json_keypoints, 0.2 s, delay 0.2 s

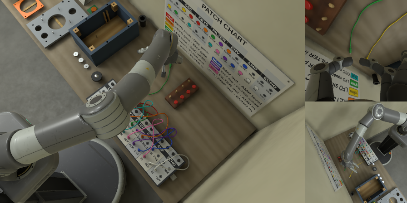R 760 -80 99, 21 13 -97, -57 82 -1, 16, tips 0 -21 158, 30 124 157, 0 19 160, -30 123 159. Base. Camera 311 -425 1184, 23 22 -95, 66 -75 -2
{"arm": {"points": [735.0, -95.3, 215.5, 769.9, -94.5, 99.3, 749.5, -64.9, 98.9], "thumb": [0.0, -20.7, 158.0], "index": [30.3, 124.4, 156.7], "middle": [0.0, 18.5, 160.0], "ring": [-30.3, 122.8, 158.8]}, "base": [0.0, 0.0, 0.000]}

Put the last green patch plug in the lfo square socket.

{"arm": {"points": [743.0, -120.4, 165.9, 788.1, -105.1, 54.3, 770.9, -73.8, 57.4], "thumb": [0.0, -20.3, 157.6], "index": [30.3, 124.5, 156.7], "middle": [0.0, 18.3, 159.9], "ring": [-30.3, 125.3, 156.4]}}
